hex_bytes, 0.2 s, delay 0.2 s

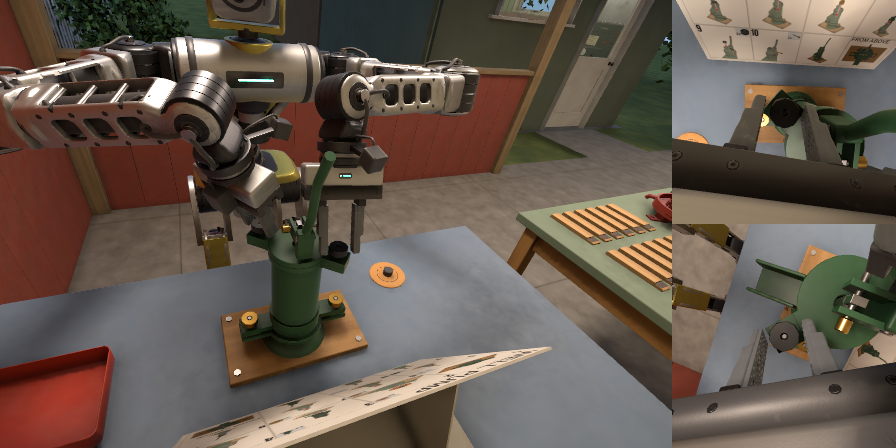R -87 316 425, 21 93 31, 82 0 -57, 38. L 39 316 385, 8 93 -37, -98 0 -19, 38. Base. Camera 570, 6 58 81, 99 -11 0

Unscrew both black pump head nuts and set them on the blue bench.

7FA7F980261B7E5CA3A887FE7EF80361A803CA7A74800800800
